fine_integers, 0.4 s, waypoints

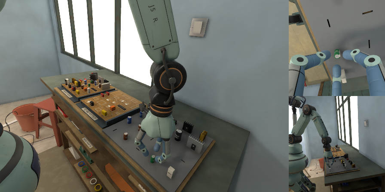R 335 -234 861, 0 0 -100, 71 -71 0, 28, tips 0 -22 147, 19 11 147, -19 11 146. Base. Camera 64 -404 1197, 69 59 -42, 68 -73 9
33453,-23398,86056,29033,11993,-41,2814,0,-2237,14652,1918,1110,14667,-1874,1089,14610,0,0,0

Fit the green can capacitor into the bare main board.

33514,-23416,84242,29017,12027,-53,2359,0,-2039,14652,1720,1011,14617,-1775,990,14610,-20,-12,1
